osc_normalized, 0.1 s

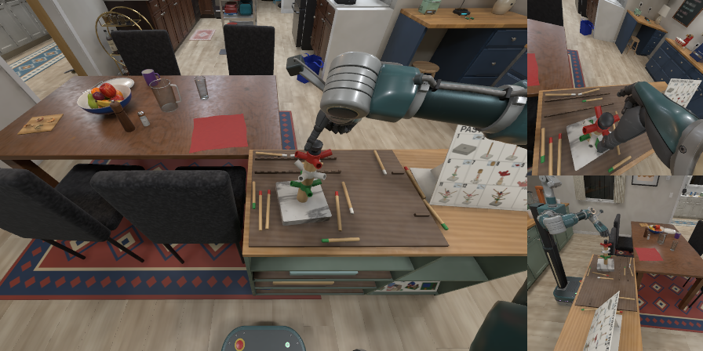R 539 -147 344, 18 17 -97, 78 -62 4, 72, tips 16 -12 123, 16 105 124, 7 44 74, -10 40 66, -21 39 60. Base. Head 0 50. Camera 130 -4 667, 64 0 -77, 0 -100 0

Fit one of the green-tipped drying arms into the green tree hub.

[-0.063, 0.035, 0.011, -0.026, 0.016, 0.028, -0.18, 0.000, 0.030, -0.007, 0.000, -0.038, -0.006, 0.000, 0.000, 0.000, 0.000, 0.000, 0.000, 0.000, 0.000, 0.000, 0.000, 0.000, 0.000, 0.000, 0.000]
